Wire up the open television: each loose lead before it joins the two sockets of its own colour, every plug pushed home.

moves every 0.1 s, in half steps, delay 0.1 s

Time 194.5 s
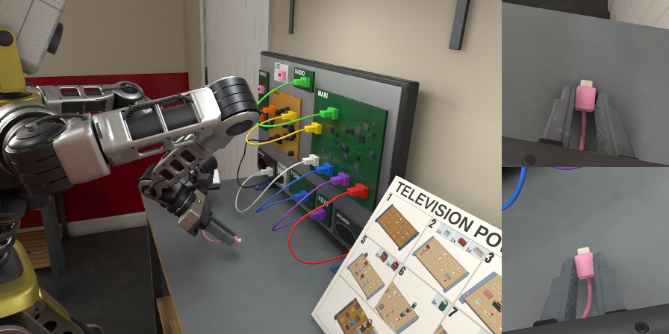C520 R498619455577564500500500400017e498536423 L467628537483571569597500524017e421554530

hold
R500492506 L501496498
R498478517500498500500 L501488496
R495456535500494500500 L501474498500504500500
R493436550500492500500 L499458504500510500500
R492420562500492500500 L496446518500520500500
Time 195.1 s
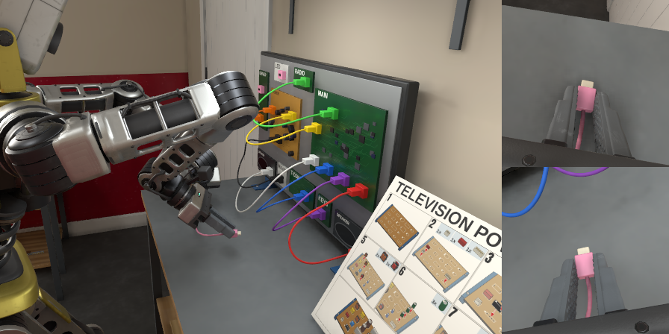C520 R498615459577564502502500400017e497532423 L468625536484571569597500523017e421552530

R491414569500490500500 L497438534500528500500
R494412572500490500500 L497432542500534500500
R496412571500490500500 L499428542500538500500
R496412571500490500500 L504426538500538500500
R499412573500490500500 L507424535500538500500
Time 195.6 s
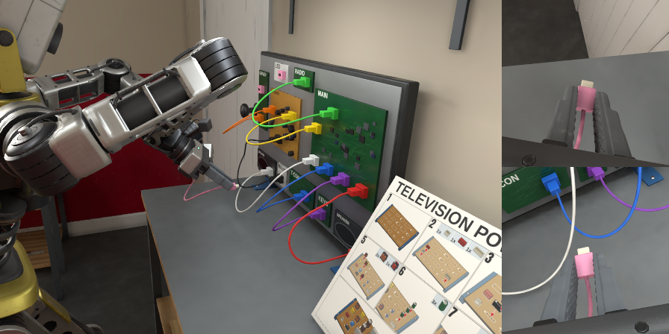C520 R496592477576564508511500401017e492519424 L467608545504571571600499496017e410538540

R503412574500490500500 L511424534500538500500
R505412573500490500500 L515422531500538500500
R509414572502490499500 L520422528502538499500
R511416574501488498500 L523422525502538499500
R516418574501488498500 L527424524500538500500
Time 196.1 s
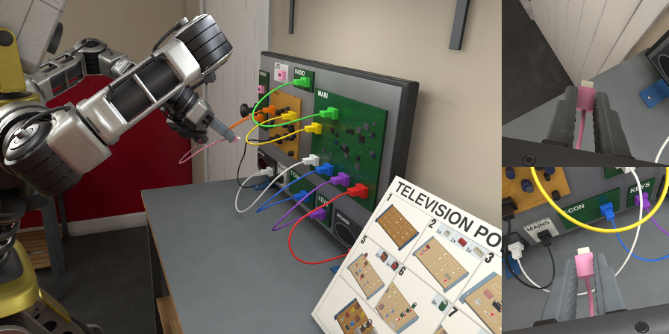C520 R497568497575565515520500402017e485511426 L471587553528570565592499461017e393526547

R523418577500490500500 L531424525500538500500
R531422577500490500500 L539426521500538500500
R540428574502490499500 L546430517500538500500
R552440569502490499500 L553436513500540500500
R560452563501490498500 L561442511500540500500
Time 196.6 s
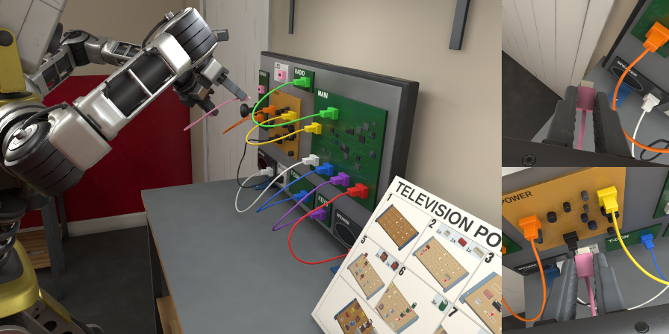C520 R504546517573565522529500404017e479509435 L480567559549571551572499431017e384521549

R554468548501492498500 L568452507502538499500
R541484530499494498500 L575462501502538499500
R524494514 L571472495500536500500
R510498506 L561484496500530500500
R502500501 L543492497501520498500
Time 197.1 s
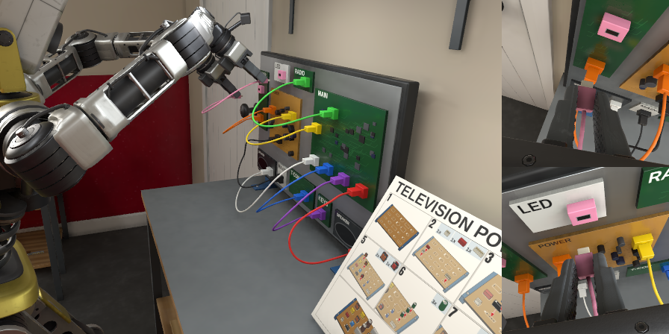C520 R516539528572564526535500406017e475513442 L498555560564571530544499410017e392523547

L522496496501510498500
L508500498
hold
hold
hold
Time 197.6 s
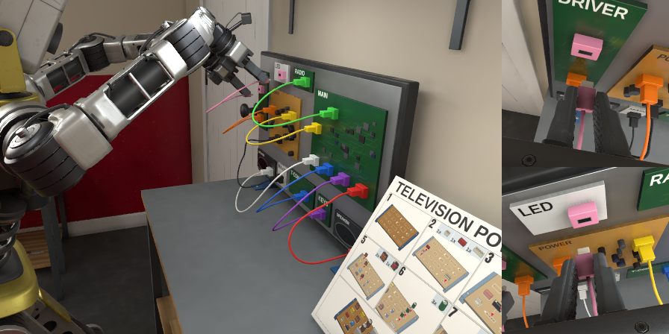C520 R516539528572564526535500406017e475513442 L504554560567570525535499406017e396525545

R508492500501500504500 L506490509501500502500
R518484497500500506500 L513484517
R522482498500500506500 L517486516
R521486501499500504500 L514490515
R515492502 L513494509
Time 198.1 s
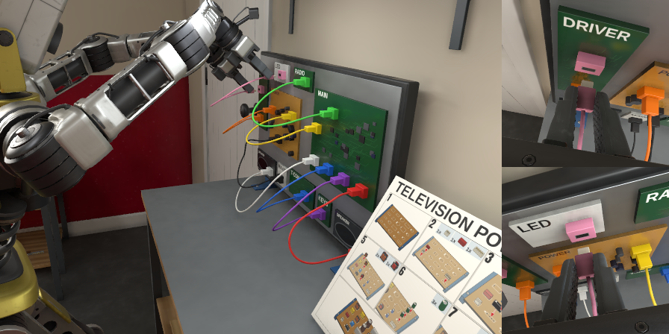C520 R520536528569567526535501406017e475514443 L507551563566571525535500406017e399525544

R511498503 L512498505
R511500503 L513500503
R511500503 L511498503502500499500
R511498501 L511498503
R513498501 L514498505
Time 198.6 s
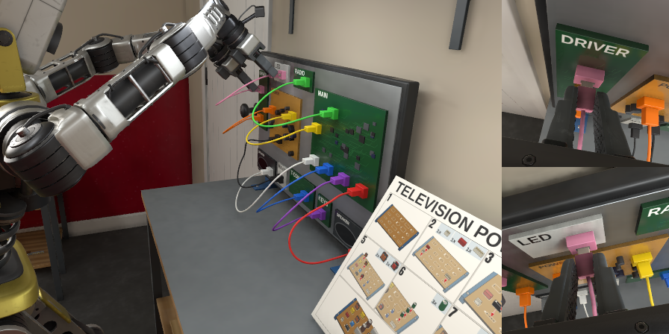C520 R522535529569568526535501406017e473515445 L510551564566571525535500406017e403526541

R517498502 L518498506
R521498503 L522498506
R526498503 L520498507
R528500503
R523500502 L507498502
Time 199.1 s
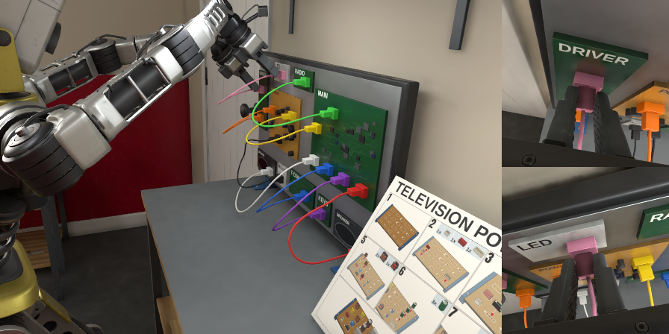C520 R524535529568569526535501406017e472516447 L511551564565572525535501406017e407526539

L502500501
R513500501
R506500500 L501498502
R504500499
R502500499
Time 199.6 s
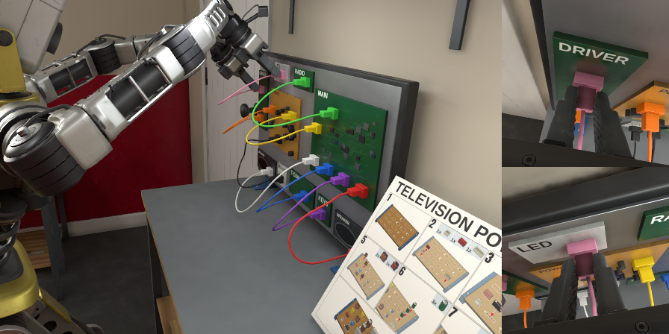C520 R524535529568568526535501406017e473516447 L511551564566571525535501406017e405526540

hold
hold
R502500499500500500513 L502498501500500500513
hold
L500500500
hold
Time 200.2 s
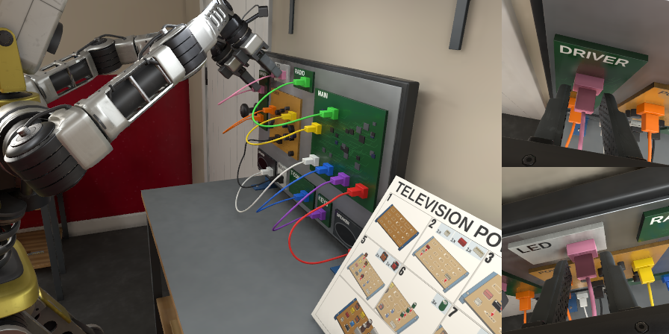C520 R524535529569568526535501406030e473516446 L511550565566571525535500406030e405526540

R496496499501500498500 L496498499
R491490498503500495500 L491490498
R481480493504500491500 L481482493
R468472488505500488500 L468474488e468476513
R451474478505500488500 L448474485e448474522
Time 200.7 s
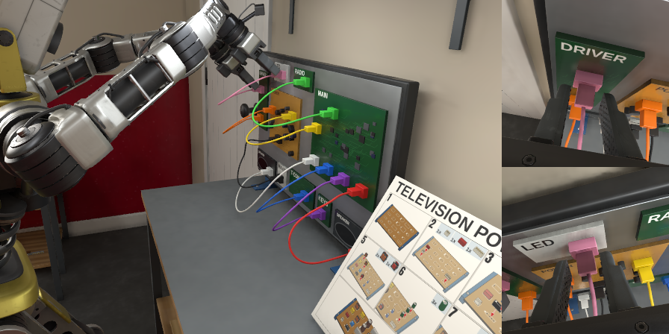C520 R522533529571565528535501406030e474514444 L509549564566571525535501406030e403525541

R434480468504500491500 L428478480e427476530
R415490461 L411488476e412482534
R403496455499500498500 L400496473e401488533
R398500453 L392500469
R398500451 L390502469
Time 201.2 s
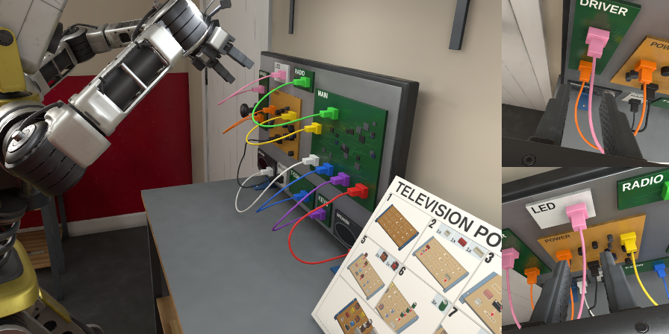C520 R503528520576558530536501407030e475503433 L489544558566570525535501406030e382519549

R407500454 L399502471
R422500465 L415500475
R446502475 L438500484
R472502487 L464500491
R489502497 L486500495
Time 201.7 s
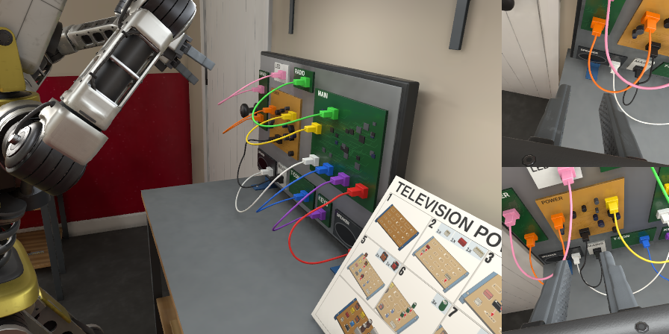C520 R481528509576558530536501407030e471497428 L465544551567570525535501406030e360522553

hold
R500500500
hold
hold
hold
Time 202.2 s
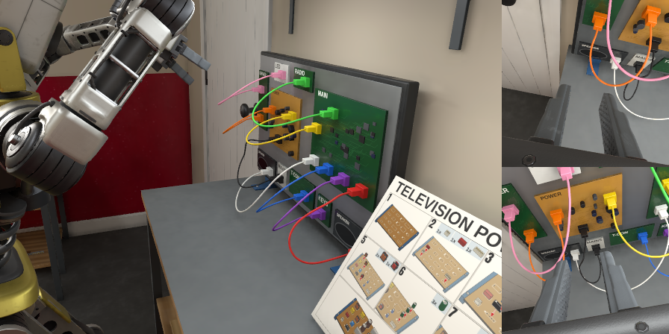C520 R479528509576558529535501406030e470496428 L463544550566571525535500406030e358522553

hold
hold
hold
hold
